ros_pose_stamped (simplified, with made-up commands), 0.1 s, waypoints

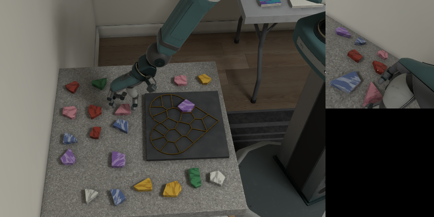R 667 -196 33, 7 12 -99, 86 -51 0, 33, tips 15 14 125, 15 79 125, 6 43 74. Base. Camera 887 651 1063, -25 -59 -77, -92 39 0
pose: {position: {x: 0.6673, y: -0.1955, z: 0.0332}, orientation: {x: -0.866, y: -0.494, z: -0.062, w: 0.036}}
gripper: {position: 0.0327}
thumb: {thumb_x: 0.0153, thumb_y: 0.0135, thumb_z: 0.1247}
index: {index_x: 0.0149, index_y: 0.0791, index_z: 0.1253}
middle: {middle_x: 0.0061, middle_y: 0.0433, middle_z: 0.0740}
base: {forward: 0.0000, left: 0.0000, turn_left: 0.000}

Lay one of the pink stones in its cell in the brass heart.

pose: {position: {x: 0.6662, y: -0.1957, z: 0.0248}, orientation: {x: -0.855, y: -0.515, z: -0.046, w: 0.030}}
gripper: {position: 0.0286}
thumb: {thumb_x: 0.0152, thumb_y: 0.0161, thumb_z: 0.1247}
index: {index_x: 0.0149, index_y: 0.0762, index_z: 0.1252}
middle: {middle_x: 0.0061, middle_y: 0.0433, middle_z: 0.0741}
